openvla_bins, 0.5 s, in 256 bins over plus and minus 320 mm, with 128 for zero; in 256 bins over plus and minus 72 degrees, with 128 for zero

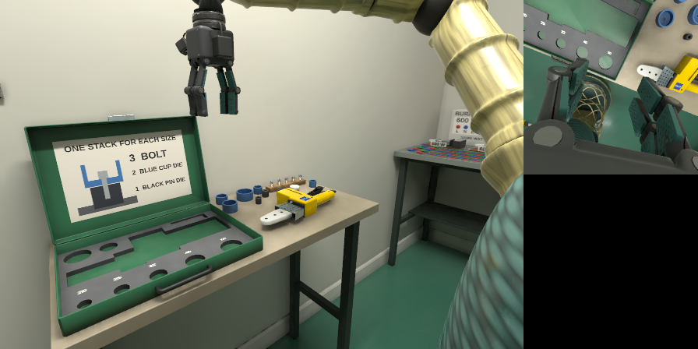R -100 -141 572, 1 96 28, 72 -20 67, 64. Base. Camera 1142, -2 -96 -28

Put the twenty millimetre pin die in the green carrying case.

145 133 178 128 133 129 122 128 128 128
